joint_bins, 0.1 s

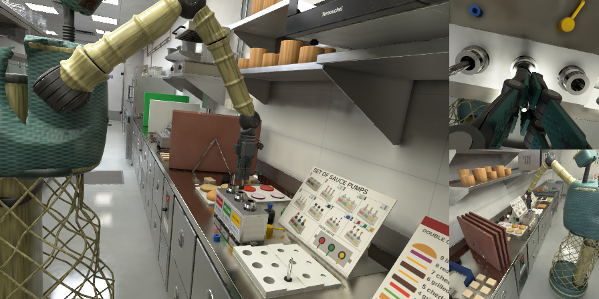R joints 135 5 2 104 -9 -32 7, 745 -242 221, 0 0 -100, -3 -100 0, 4. Torso joints 833. Base. Camera 294 -1322 544, 31 93 -19, 95 -29 11

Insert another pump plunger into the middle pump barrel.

127 128 128 128 128 130 128 0 128 128 128 128
